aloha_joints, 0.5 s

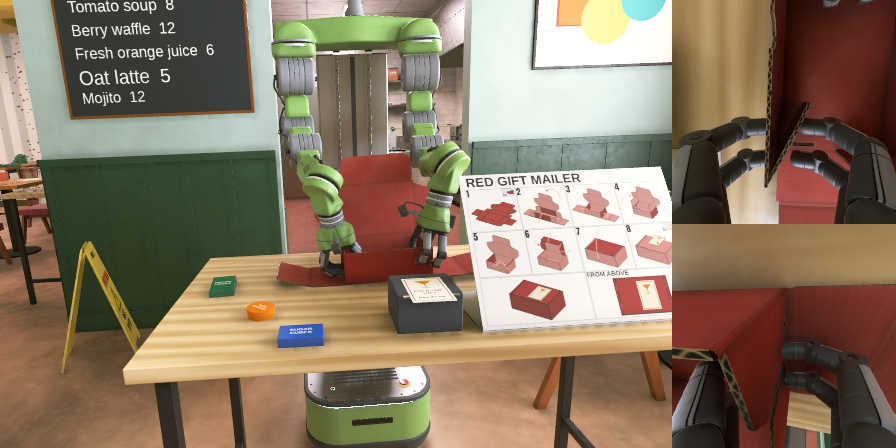R joints -7 -8 68 25 54 -120 140, 455 -93 5, -24 19 -95, -5 -98 -18, 0, tips 19 -9 129, 18 4 126, -18 7 129, -18 -8 131. L joints -6 -5 58 42 52 -114 45, 526 88 38, 0 -24 -97, -100 -1 0, 22, tips 19 21 128, 18 -17 127, -18 -17 126, -18 15 125. Torso joints 723. Base. Camera 1499 -174 368, -97 6 -22, 7 100 -4
[-0.109, -0.090, 1.015, 0.736, 0.901, -1.993, 0.792, 0.18, 0.019, 0.021, 0.128, 0.018, -0.017, 0.127, -0.018, -0.017, 0.126, -0.018, 0.015, 0.125, -0.129, -0.141, 1.180, 0.435, 0.937, -2.094, 2.442, 0.00, 0.019, -0.009, 0.129, 0.018, 0.004, 0.126, -0.018, 0.007, 0.129, -0.018, -0.008, 0.131, 0.723, 0.000, 0.000, 0.000]

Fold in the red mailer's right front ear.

[-0.094, -0.153, 1.120, 0.755, 0.956, -2.088, 0.843, 0.15, 0.019, 0.019, 0.129, 0.018, -0.017, 0.128, -0.018, -0.017, 0.129, -0.018, 0.017, 0.128, -0.124, -0.110, 1.141, 0.410, 0.951, -2.084, 2.428, 0.00, 0.018, 0.004, 0.121, 0.018, -0.013, 0.116, -0.018, -0.013, 0.115, -0.018, 0.013, 0.115, 0.723, 0.000, 0.000, 0.000]
